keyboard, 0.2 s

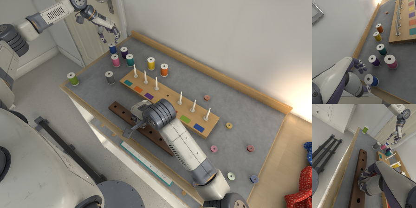R -70 630 340, 0 100 0, -59 0 81, 5, tips 15 36 124, 24 54 125, 6 58 126, -10 40 66, -21 39 59. L -249 582 811, 0 100 0, -99 0 -11, 43, tips 15 -18 125, 24 -76 126, 6 -76 125, -10 -41 66, -21 -39 59. Camera 672, -1 82 57, 100 2 0

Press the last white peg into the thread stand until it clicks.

R> r3 x5 thumb 0 1 0 index 0 -1 0 ring 0 0 -2 little 0 0 -3 L> x1
